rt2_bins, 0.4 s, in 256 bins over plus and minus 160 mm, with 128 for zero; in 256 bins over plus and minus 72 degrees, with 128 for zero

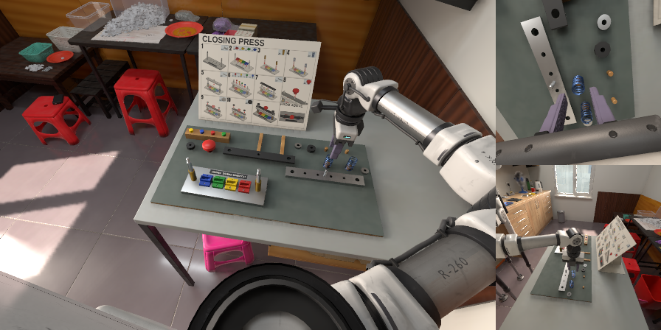R 778 -90 891, 0 0 -100, 99 10 0, 38. Base. Camera 243 22 1415, 60 18 -78, 29 -96 0

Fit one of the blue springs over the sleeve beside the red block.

0 127 128 102 128 128 128 167 128 128 128
